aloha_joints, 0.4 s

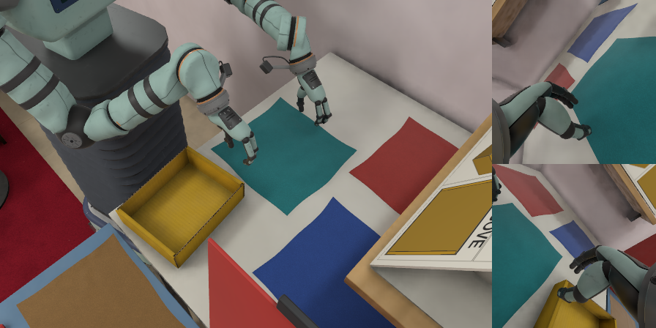R joints 28 -1 -27 102 23 -118 82, 487 -49 122, 2 -1 -100, 98 -21 2, 40, tips 13 13 104, 18 66 105, 3 66 105. L joints 32 29 -27 91 49 -76 39, 549 175 63, 2 0 -100, -95 31 -2, 45, tips 13 -11 105, 18 -68 106, 4 -68 105. Torso joints 313. Base. Camera 772 -467 780, -32 49 -81, 85 53 -1
[0.551, 0.500, -0.479, 1.581, 0.847, -1.332, 0.679, 0.56, 0.013, -0.011, 0.105, 0.018, -0.068, 0.106, 0.004, -0.068, 0.105, 0.495, -0.018, -0.465, 1.786, 0.406, -2.064, 1.437, 0.50, 0.013, 0.013, 0.104, 0.018, 0.066, 0.105, 0.003, 0.066, 0.105, 0.313, 0.000, 0.000, 0.000]

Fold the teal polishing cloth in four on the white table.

[0.562, 0.463, -0.506, 1.587, 0.832, -1.347, 0.690, 0.56, 0.013, -0.010, 0.105, 0.018, -0.068, 0.106, 0.004, -0.069, 0.106, 0.495, -0.018, -0.466, 1.785, 0.406, -2.063, 1.438, 0.50, 0.013, 0.013, 0.104, 0.018, 0.065, 0.105, 0.003, 0.065, 0.105, 0.313, 0.011, 0.006, 0.038]
